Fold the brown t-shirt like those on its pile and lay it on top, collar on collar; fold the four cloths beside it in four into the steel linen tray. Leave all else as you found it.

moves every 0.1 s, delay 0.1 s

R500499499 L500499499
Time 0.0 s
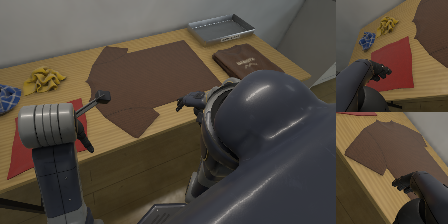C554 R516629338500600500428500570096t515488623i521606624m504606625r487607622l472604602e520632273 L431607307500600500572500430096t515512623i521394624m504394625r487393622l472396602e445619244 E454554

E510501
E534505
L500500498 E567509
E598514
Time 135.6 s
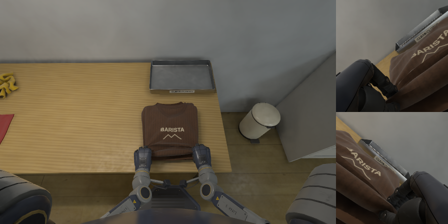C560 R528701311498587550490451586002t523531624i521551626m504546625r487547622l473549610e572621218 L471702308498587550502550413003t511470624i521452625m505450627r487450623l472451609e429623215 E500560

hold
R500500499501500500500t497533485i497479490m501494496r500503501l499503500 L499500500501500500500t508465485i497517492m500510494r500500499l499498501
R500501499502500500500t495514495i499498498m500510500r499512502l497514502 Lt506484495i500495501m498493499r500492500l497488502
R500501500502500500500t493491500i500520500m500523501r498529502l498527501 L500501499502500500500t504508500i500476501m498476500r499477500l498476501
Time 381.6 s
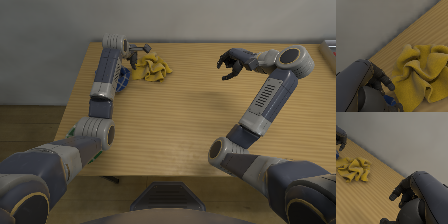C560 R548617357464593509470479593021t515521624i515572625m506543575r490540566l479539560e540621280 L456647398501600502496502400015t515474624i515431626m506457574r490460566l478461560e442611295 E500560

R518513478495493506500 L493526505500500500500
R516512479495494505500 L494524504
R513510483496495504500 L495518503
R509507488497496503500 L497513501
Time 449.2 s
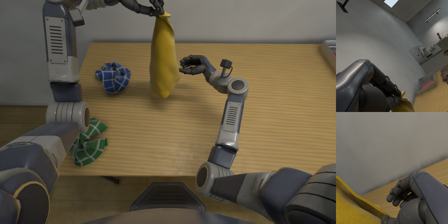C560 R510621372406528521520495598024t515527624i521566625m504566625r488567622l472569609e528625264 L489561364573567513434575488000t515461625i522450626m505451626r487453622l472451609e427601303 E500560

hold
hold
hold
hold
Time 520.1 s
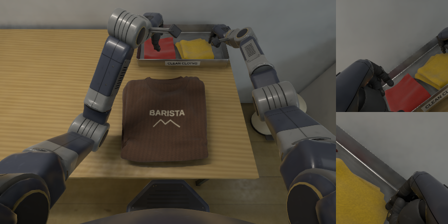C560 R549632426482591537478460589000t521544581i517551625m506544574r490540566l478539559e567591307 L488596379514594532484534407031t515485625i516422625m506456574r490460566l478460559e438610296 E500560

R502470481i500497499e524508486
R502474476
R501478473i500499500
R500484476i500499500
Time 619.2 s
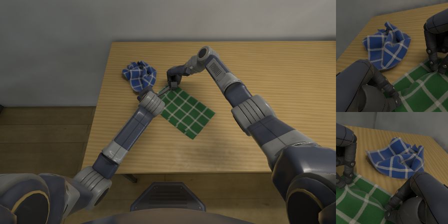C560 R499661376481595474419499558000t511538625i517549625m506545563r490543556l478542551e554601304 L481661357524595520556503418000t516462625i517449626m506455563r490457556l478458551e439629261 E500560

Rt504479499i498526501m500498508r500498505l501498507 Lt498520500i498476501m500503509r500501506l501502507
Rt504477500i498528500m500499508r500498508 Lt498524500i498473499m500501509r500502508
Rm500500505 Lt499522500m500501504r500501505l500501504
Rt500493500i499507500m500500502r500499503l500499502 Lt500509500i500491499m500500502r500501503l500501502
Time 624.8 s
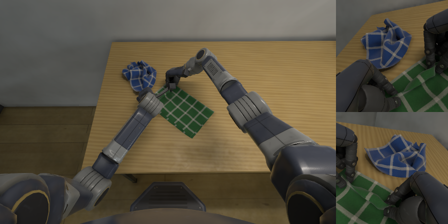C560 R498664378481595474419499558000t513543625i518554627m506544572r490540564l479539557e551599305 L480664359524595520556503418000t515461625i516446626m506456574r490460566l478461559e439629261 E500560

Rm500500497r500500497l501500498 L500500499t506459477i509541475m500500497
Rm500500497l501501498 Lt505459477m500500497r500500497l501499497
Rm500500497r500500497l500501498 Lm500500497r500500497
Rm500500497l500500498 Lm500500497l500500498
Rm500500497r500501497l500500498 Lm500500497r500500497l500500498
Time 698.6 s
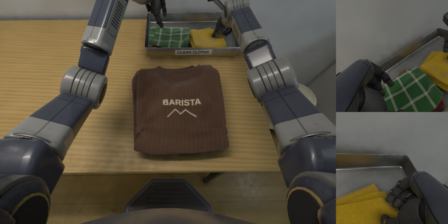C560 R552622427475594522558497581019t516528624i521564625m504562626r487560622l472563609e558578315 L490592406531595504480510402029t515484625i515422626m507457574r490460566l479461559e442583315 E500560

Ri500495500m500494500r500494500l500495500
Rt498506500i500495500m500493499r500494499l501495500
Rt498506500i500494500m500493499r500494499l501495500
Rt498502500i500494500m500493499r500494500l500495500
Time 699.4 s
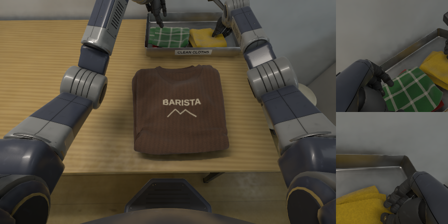C560 R552622427475594522558497581006t517530625i521552626m504551627r487548622l472551609e558578315 L490592406530595504480510402029t515484625i515422626m507457574r490460566l479461559e442583315 E500560

Rt501528490i498488495m501493495
Rt503540481i498482491m501490493
Rt503537480i498482490m501488493
hold
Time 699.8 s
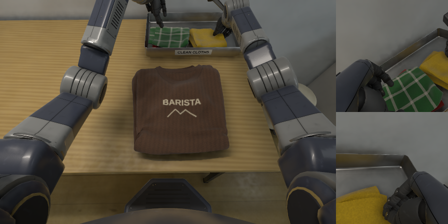C560 R552622427475594522558497581000t516543622i520550625m503547624r487547622l472549609e558578315 L490592406530595504480510402029t515484625i515422626m507457574r490460566l479461559e442583315 E500560

Rt504529483
R500497497t503529483m498495497
R499494496
R498489495
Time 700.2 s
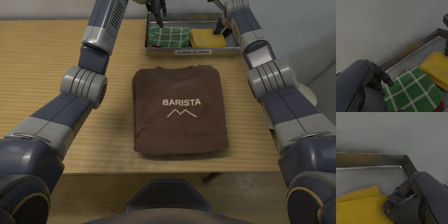C560 R552622427475595521558497581000t516545621i522551626m505543622r487547622l472548609e558578315 L490592406530595504480510402029t515484625i515422626m507457574r490460566l479461559e442583315 E500560

R498484494t505529484i497477489m501496498
R499481494
R498481494m501495498
R498484495t505529483i497475488
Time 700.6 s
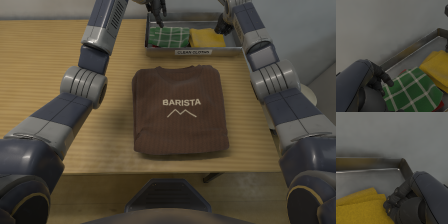C560 R552616425476595521559497581000t515546622i521551626m504543622r487547622l472548609e561579314 L490592406530595504480510402029t515484625i515422626m507457574r490460566l479461559e442583315 E500560

R499489496m501494497
R500494498
R500497498
Rt503523488i497481491m500499498r500502500l500501500
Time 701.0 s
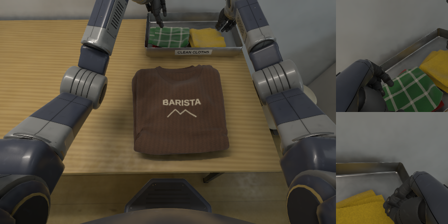C560 R552612424476595521559497581000t515546622i522551626m504542622r487547622l472548609e561579314 L490592406530595504480510402029t515484625i515422626m507457574r490460566l479461559e442583315 E500560

R499499498t503521489i498484492m500501499r500503500l500504500
Rt503519491i498485493m500502500r500503500
Rt505529483i497478489m501497498
R500499498500499500500t504522488i500482491m500501499r500504500l500504501
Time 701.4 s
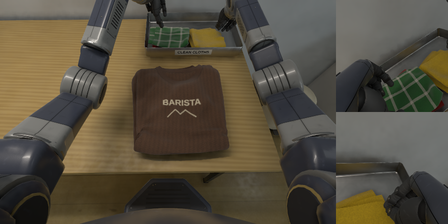C560 R551612424475595521559497581000t515547622i517554626m504544622r487550622l472552609e561579314 L490592406530595504480510402029t515484625i515422626m507457574r490460566l479461559e442583314 E500560

R501500498499498499500t501500498i503496497m500512502r500508500l499511501
R501501497499496499500t499478503i500515499m499523503r500519501l500517500
R501501497499494498500t499472504i498518500m499527504r500515500l501518499
R502502496498492498500i500515500m500519502
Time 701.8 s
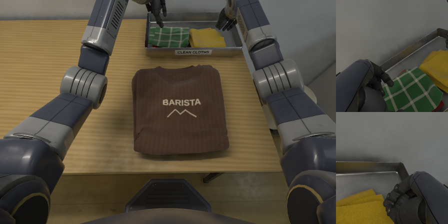C560 R552612424476595519555497584006t515539622i521560625m504559624r487563622l472565610e562579314 L490592406530595504480510402029t515484625i515422626m507457574r490460566l479461559e442583314 E500560

R502502496497491498500t500489501i499508500r500507499l501507500
R503502495497491497500r500505500
R502502495498491497500l500501500
R503502495498491498500i500501500
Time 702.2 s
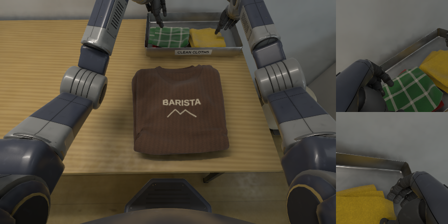C560 R553614422478597512543499590036t515521625i521572625m504572625r487572621l473575610e562577314 L490592406530595504480510402029t515484625i515422626m507457574r490460566l479461559e442583314 E500560

R503502496498491498500
R502502496498491497500
R501502495498492497500
R501502495498492498500
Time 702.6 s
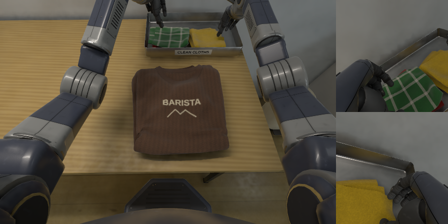C560 R554615421480598506530501595036t515521625i521572625m504573625r487573622l473575609e563576315 L490592406530595504480510402029t515484625i515422626m507457574r490460566l479461559e442583314 E500560

R502502496498492498500
R502501496498494498500
R501500496499496499500
R500500497499497499500
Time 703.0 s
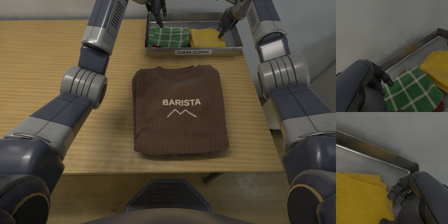C560 R555616420482598501521503598036t515521625i521572625m504573625r487573622l473575609e562574315 L490592406530595504480510402029t515484625i515422626m507457574r490460566l479461559e442583314 E500560

hold
R499499498500500500500
hold
hold
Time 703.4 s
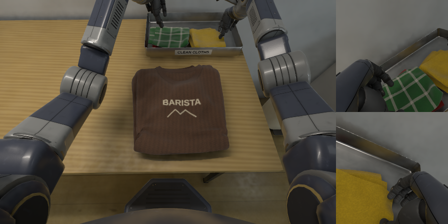C560 R555617420483598500519504598036t515521625i521572625m504573625r487573622l473575609e562573316 L490592406530595504480510402029t515484625i515422626m507457574r490460566l479461559e442583314 E500560

hold
hold
R499499497
hold
R500499497
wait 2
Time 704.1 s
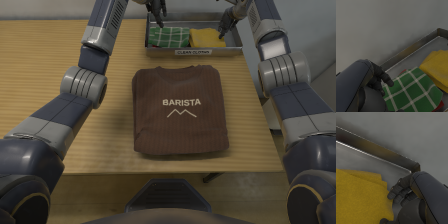C560 R555617420483598500519503598036t515521625i521572625m504573625r487573622l473575609e562573315 L490592406530595504480510402029t515484625i515422626m507457574r490460566l479461559e442583314 E500560

R499501497
R499504497
R500507498
R500508498
R499508498
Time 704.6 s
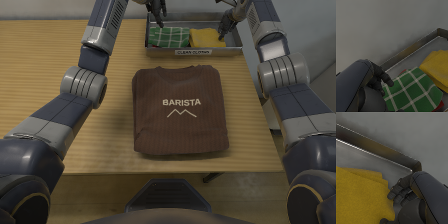C560 R555619420483598500519504598036t515521625i521572625m504573625r487573622l473575609e562574315 L490592406530595504480510402029t515484625i515422626m507457574r490460566l479461559e442583314 E500560

R499509498
R499507498
R499505497
R499504497
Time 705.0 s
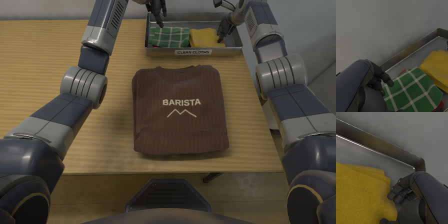C560 R555622420483598500519503598036t515521625i521572625m504573625r487573622l473575609e561575315 L490592406530595504480510402029t515484625i515422626m507457574r490460566l479461559e442583315 E500560

hold
hold
Rt500505500i500495500m500495500r500495500l500495500
hold
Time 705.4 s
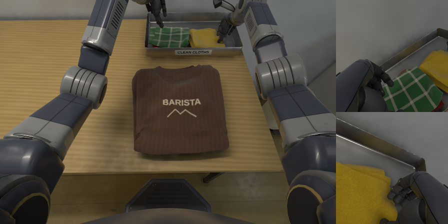C560 R555622420483598500519503598035t515522624i521572625m504572625r487572622l473574609e561575316 L490592406530595504480510402029t515484625i515422626m507457574r490460566l479461559e442583315 E500560

Rt500505500m500495500r500495500l500495500
Rt500505500i500495500m500495500r500495500l500495500
Rt500505500i500495500m500495500r500495500l500495500
Rt500506500i500495500m500495500r500495500l500495500
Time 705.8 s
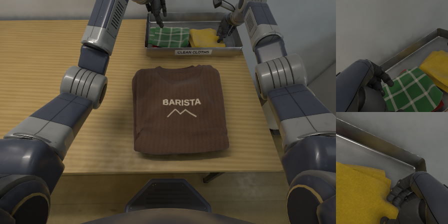C560 R555622420482598500519503598025t515525625i521566626m504565625r487565622l472567609e561575316 L490592406530595504480510402029t515484625i515422626m507457574r490460566l479461559e442583315 E500560

Rt500506500i500495500m500495500r500495500l500495500
Rt499507500i500494500m500495500r500495500l500495500
Rt499507499i500494500m500495500r500495500l500495500
Rt499503499i500493500m500495500r500495500l500495500
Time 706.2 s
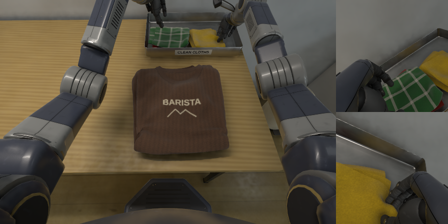C560 R555622420482598500519503598016t515528625i521560626m504559626r487559622l472561609e561575316 L490592406530595504480510402029t515484625i515422626m507457574r490460566l479461559e442583315 E500560

Ri500493500m500494500r500495500l500495500
Ri500492499m500494499r500495500l500495500
Ri500491498m500494499r500495500l500494500
Ri500491498m500494500r500495500l500494500
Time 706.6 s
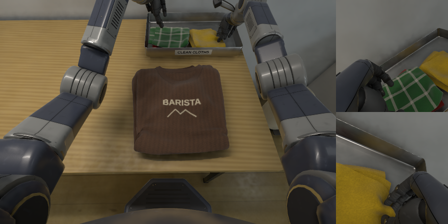C560 R555622420482598500519503598012t515528625i521555626m504553626r487553622l472554609e561575316 L490592406530595504480510402029t515484625i515422626m507457574r490460566l479461559e442583315 E500560

Ri500492498m500495500r500494500l501495500
Rm500494499
Rt502519495i498489496m500496497
Rt504533488i497483492m500492495
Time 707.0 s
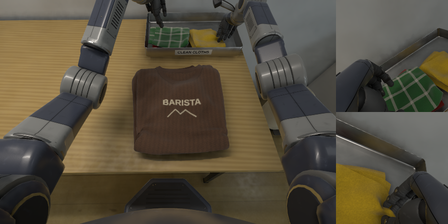C560 R555622420482598500519503598007t514528625i522551626m504549626r487547622l473549609e561575315 L490592406530595504480510402029t515484625i515422626m507457574r490460566l479461559e442583315 E500560

Rt506543480i497477489m501490493
hold
Rt506540481m502489494
Ri497477488m501487493
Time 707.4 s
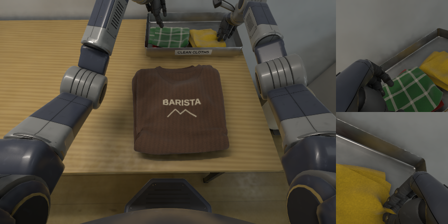C560 R555622420482598500519503598003t514532624i521550626m505550625r487547622l473549609e561575316 L490592406531595504480510402029t515484625i515422626m507457574r490460566l479461559e442583315 E500560

R501502497t506540480m501487494
R501499497501500499500t506540480i497476488
R500495496m501486493
R498490495502500498500t507541480e509506496
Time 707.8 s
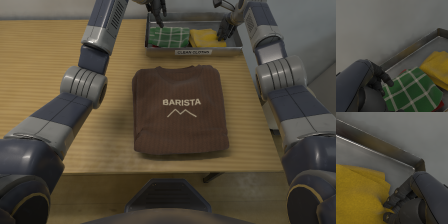C560 R555621419483599501519502598002t513533624i521550625m502550626r487547622l473549609e562577315 L490593406530595504480510402029t515484625i515422626m507457574r490460566l479461559e442583315 E500560

R498486495503500498500
R498484495503500498500
R498484495503500498500m501485492
R498487496
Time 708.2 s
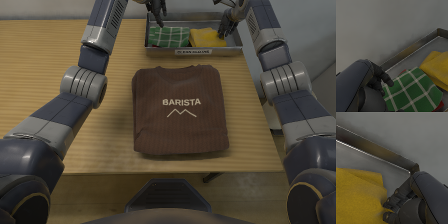C560 R554615418487599505519497598002t514533624i522550625m504550627r487547622l473549609e566579313 L490592406530595504480510402029t515484625i515422626m507457574r490460566l479461559e442583315 E500560

R498492497501500499500
R499496498
Rt506541479
hold
